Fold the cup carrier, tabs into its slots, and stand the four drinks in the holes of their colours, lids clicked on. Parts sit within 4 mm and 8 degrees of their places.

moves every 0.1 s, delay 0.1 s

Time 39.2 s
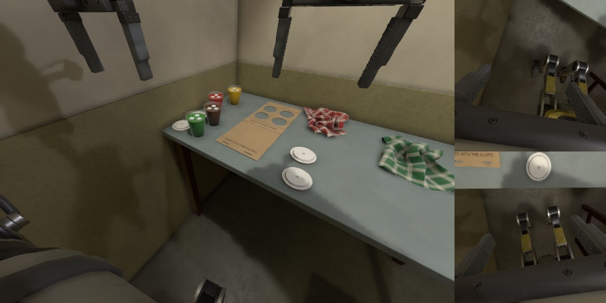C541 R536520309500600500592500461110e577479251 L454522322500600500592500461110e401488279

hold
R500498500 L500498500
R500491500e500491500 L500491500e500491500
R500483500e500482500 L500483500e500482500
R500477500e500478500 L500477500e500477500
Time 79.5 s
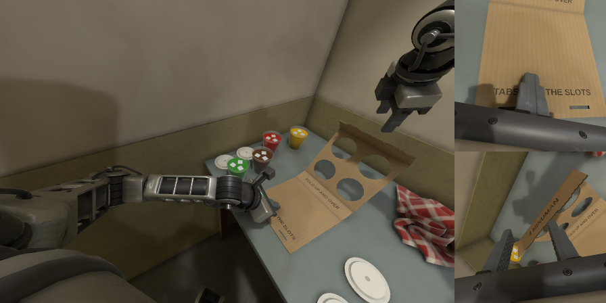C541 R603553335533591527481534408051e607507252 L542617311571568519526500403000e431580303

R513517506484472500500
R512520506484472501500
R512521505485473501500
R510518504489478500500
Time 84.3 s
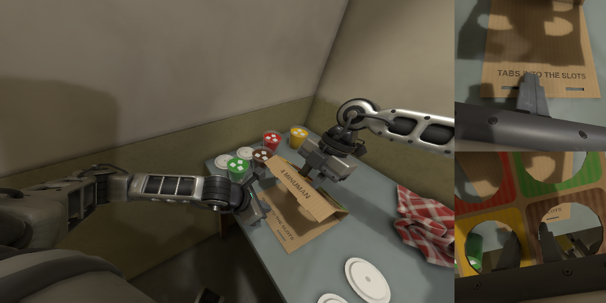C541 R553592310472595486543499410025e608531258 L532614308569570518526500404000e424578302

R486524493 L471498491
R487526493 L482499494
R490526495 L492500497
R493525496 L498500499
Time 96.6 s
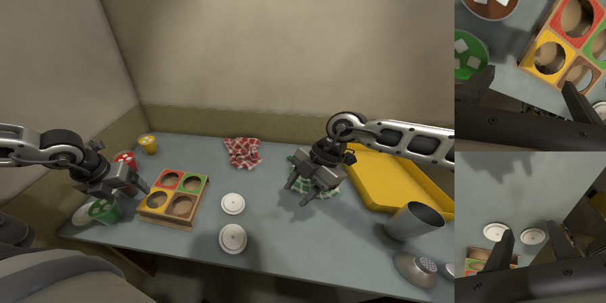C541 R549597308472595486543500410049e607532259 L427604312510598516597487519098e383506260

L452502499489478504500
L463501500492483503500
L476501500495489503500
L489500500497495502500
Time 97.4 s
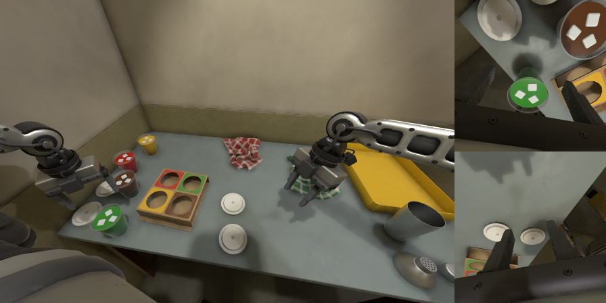C541 R549597308472595486543499410049e607532259 L405604311500600500584500554098e384503259

L509501492495508497500
L515501486491512496500
L519500482489515495500
L516500483490514495500
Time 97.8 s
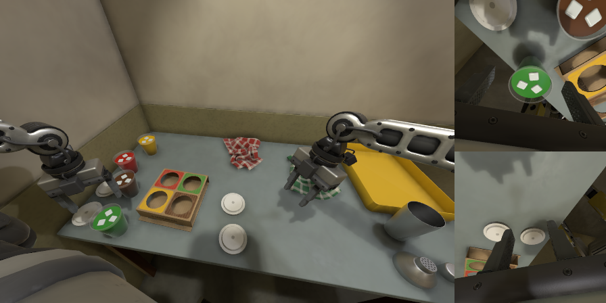C541 R549597308472595486543499410049e607532259 L410604307504599490591501542098e384504260

L511500488492510496500
L506500494496505498500
hold
hold
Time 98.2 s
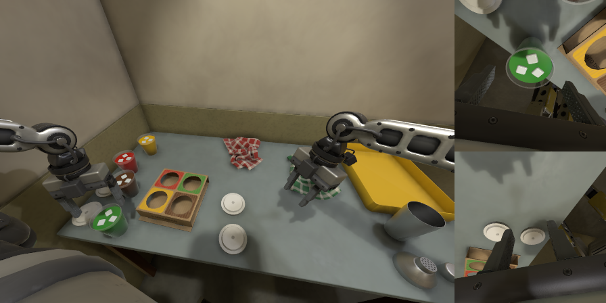C541 R549597308472595486543499410049e607532259 L414604302507598480595500530098e384506262

hold
L500507499
L501514498
L501521496
L501525495
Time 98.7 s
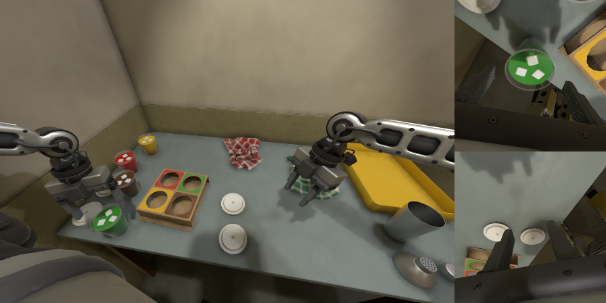C541 R549597308472595486543500410049e607532259 L414607302507598480595500531098e383508264

L502523495
L501516497
L500508499
L500503500
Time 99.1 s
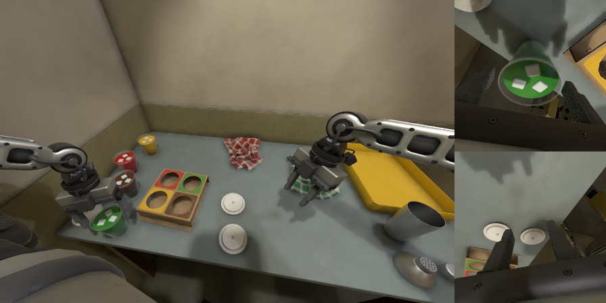C541 R549597308472595486543499410049e607532259 L415617300507598480595500531098e383512268

hold
L500500500500500500479
hold
L500499500
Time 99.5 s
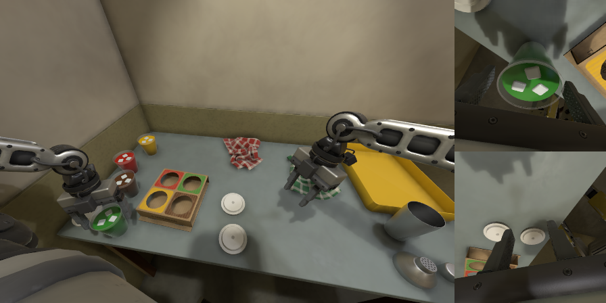C541 R549597308472595486543499410049e607532259 L414617300507598480595500531096e383512268

hold
hold
L500499500500500500496
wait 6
L500492501
L500482502
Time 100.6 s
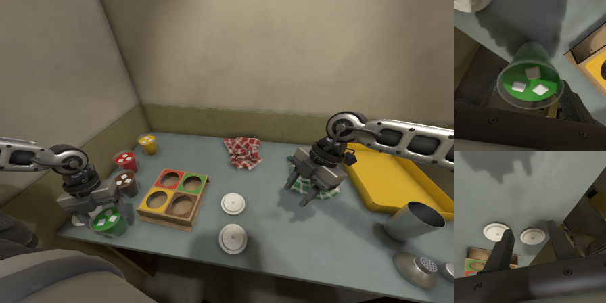C541 R549597308472595486543499410049e607532259 L414617300507598480595500531080e383512268

L499469504e500489484
L500459507e501486482
L509460513500499500500e501492491
L520468518500497500500
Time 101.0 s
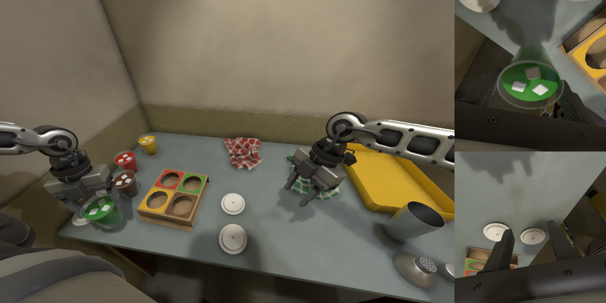C541 R549597308472595486543499410049e607533259 L415603302506598481595500531080e383508262

L533484523500495500500
L541497526500494500500
L544503528500494500500
L544504528500494499500
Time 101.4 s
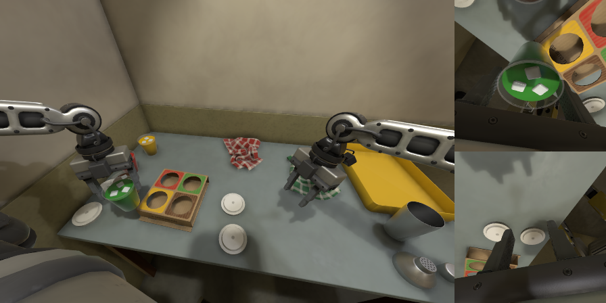C541 R549597308472595486543499410049e607533259 L429598312507598481593501538080e383514269

L544504528500494499500
L544503528500494500500
L545503528500494500500
L545503527501494499500
